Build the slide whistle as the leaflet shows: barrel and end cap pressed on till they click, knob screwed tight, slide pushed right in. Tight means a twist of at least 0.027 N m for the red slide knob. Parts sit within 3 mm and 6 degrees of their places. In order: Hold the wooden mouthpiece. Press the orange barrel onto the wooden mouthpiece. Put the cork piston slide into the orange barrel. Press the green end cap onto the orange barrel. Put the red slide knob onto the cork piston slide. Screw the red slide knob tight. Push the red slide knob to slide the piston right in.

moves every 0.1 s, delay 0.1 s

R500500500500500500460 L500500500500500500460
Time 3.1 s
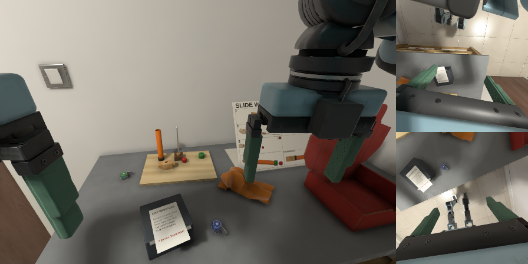C526 R539540297500600500600500499110e608505272 L461533274499600500400499500110e389505263

R501500503500500500460 L500503506500496500460
R503501509500501500460 L501507516500490501460
R505502514500501500462 L502509524500485502460
R506503516500501500500 L502510527500483502473
R506503516 L502511527500483502500
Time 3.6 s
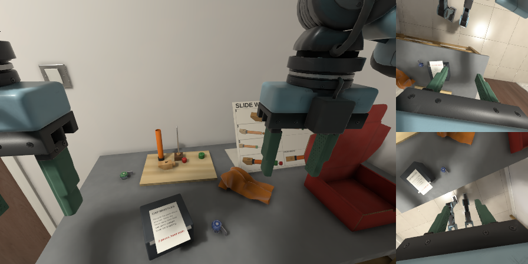C526 R540540302499600500600501498052e608506272 L462536282497600499401497483057e391506265

R505502516500501500500 L501511527500483502500
R505502516 L501511527500483502500
R505503515500501500500 L502511528501483502500e509499507
R506503515 L502511528501483502500e510498507
R506502516501501500500 L502511527501482502500
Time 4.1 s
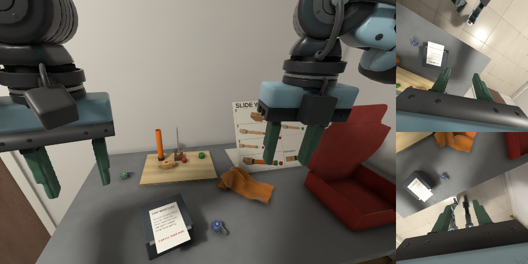C526 R544542310499600499600501496050e608508274 L463542297494600498412494452052e396507270

R505502516 L502511527501482502500
R505502516500501500500 L501511527501483502500
R506502516500502500500e497500502 L501511527502483502500
R506502516e497499501 L502511527502483502500
R505502515 L502511527501483502500
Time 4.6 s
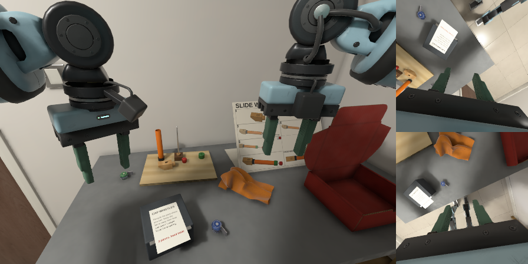C526 R547543319499600500600501493050e607510276 L464548312491600497434492425052e402508275

R505503515500501499500 L502511528501483503500
R506503516 L502511528502483503500
R506502516500501500500 L501511527502483502500e516501508
R505502516501502500500 L501511527503483502500
R505502515 L502510527503483503500
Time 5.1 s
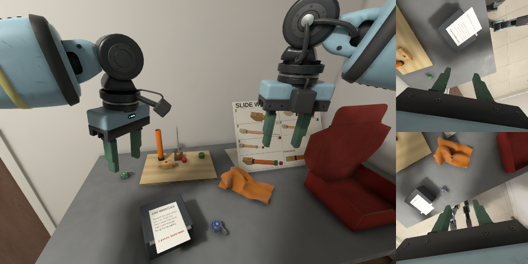C526 R550544328500600500600500492050e604510278 L465554327488599496462491408052e411509281

R505502516500501500500 L502511527502483503500
R506502516 L502511527502483502500
R506502516500501500500 L501511528503483502500
R505502515 L501511527503483503500
R505503515501501500500 L502511527503483503500
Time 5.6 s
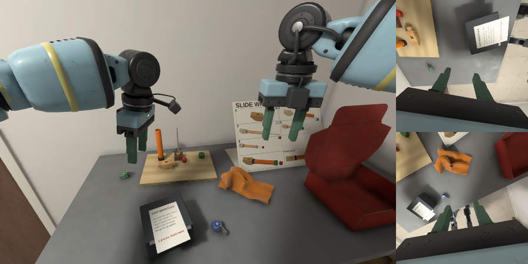C526 R553545337500600500599500490050e601512281 L466559343484599495495494400052e422513287

R506503516 L502511527503483503500e530509509
R506502516500501500500 L502511526503484503500
R505502514500501500500 L502510525503485502500
R503502509500501500500 L500507517502489502500
R501500504 L500503507
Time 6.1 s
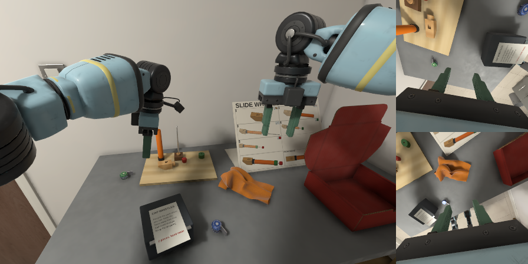C526 R556547345500600500599500488050e597514283 L467565357482598494526499403052e440520292

hold
hold
hold
B505499500
B517497499
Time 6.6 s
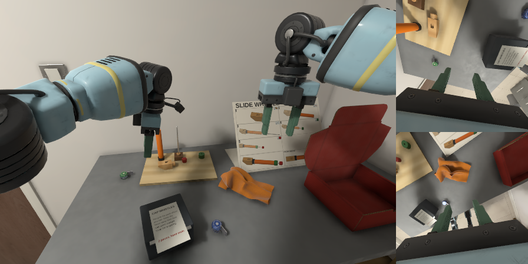C526 R556547345500600500599500488050e596514284 L467566358481598495528500404052e443521293

B533494497
B545491496
B550490496
B548491497
B538493497
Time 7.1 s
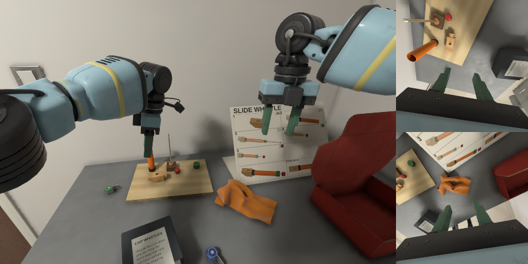C526 R556547345500600500599500487050e595514280 L467566358481598494527500404052e442521289

B524495498
hold
R500498496
hold
hold
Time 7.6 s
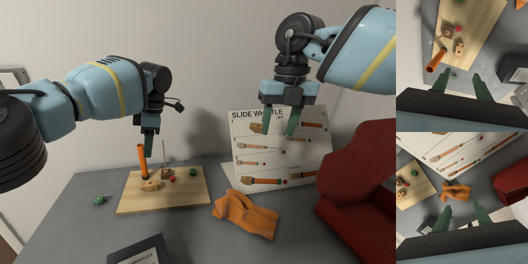C526 R556547345500600500599500488050e596514284 L467565358481598494527500404052e443522293

hold
hold
hold
hold
hold
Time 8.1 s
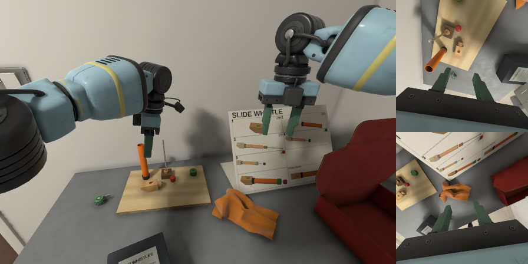C526 R556547345500600500599500487050e596514284 L467566358481598495527500404052e443521293

hold
L499517503
L497534505
L495544507
L495546508
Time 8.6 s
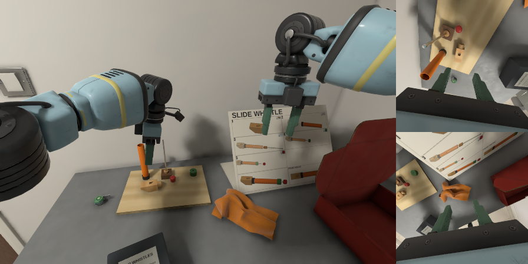C526 R556547345500600500599500488050e596514284 L466575359481598494528500404052e442525294

L497546507500501499500
L498543505e500520503
L498536503
L499527501
L500515500
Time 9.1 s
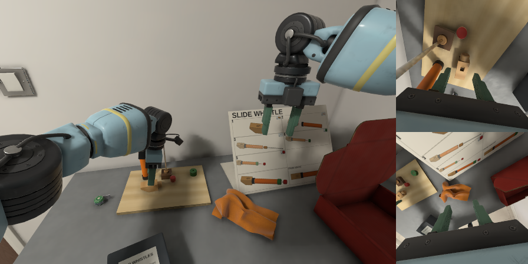C526 R556547345500600500599500488050e596514284 L465598362482598494527499404052e441537296

hold
hold
hold
hold
L500507500
L500515500
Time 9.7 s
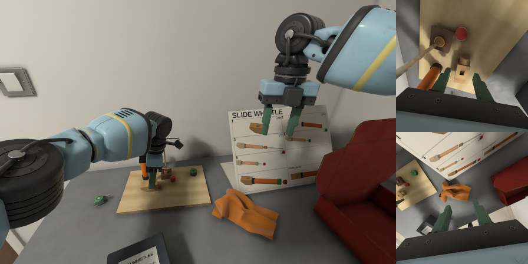C526 R556547345500600500599500488050e596514284 L465601362482598495527500404052e441539296

L500518500
L500516500
L500510500
hold
hold
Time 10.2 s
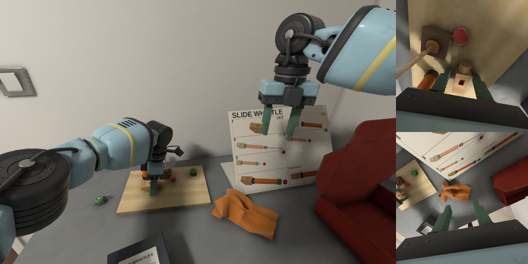C526 R556547345500600500599500487050e596514284 L465608362482598495527500404052e442544297

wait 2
L500500500500500500460
L500500500500500500460
L500500500500500500460
L500500500500500500463
hold
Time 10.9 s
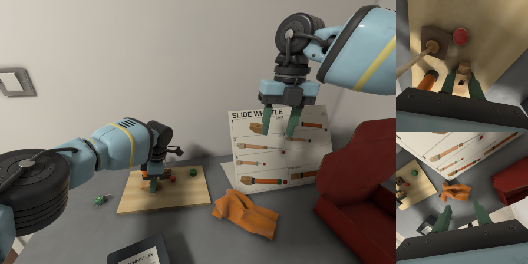C526 R556547345500600500599500488050e596514284 L465608362482598495527500404028e442544296

hold
L500491500
L500475501
L501462500
L503456498e501474497
L504454497
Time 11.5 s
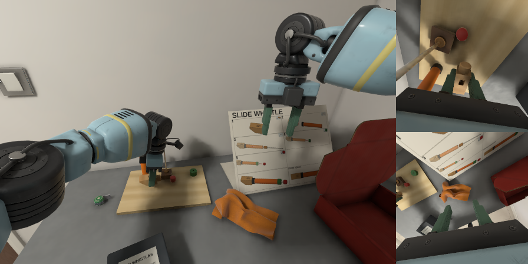C526 R556547345500600500599500488050e596514283 L465598362482598495527500404028e441539296

L505454497
L504455497
L504455496
L504456496500499501500
L504459497
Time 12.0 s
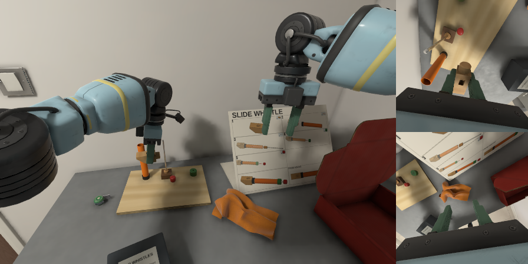C526 R556547345500600500599500488050e596514283 L467573360482598495527500404028e444526294

L503471498
L502487499
hold
hold
hold
